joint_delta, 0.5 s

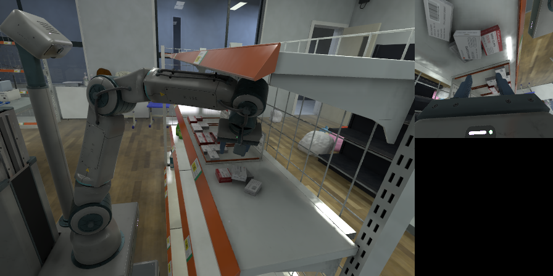R joints -14 12 -43 82 39 99 79, 498 -48 1020, 10 53 -84, -96 26 5, 54. Torso joints 258. Base. Camera 290 -560 1280, 22 90 -38, 98 -21 5

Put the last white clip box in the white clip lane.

R595571480420517585473500 B500500500
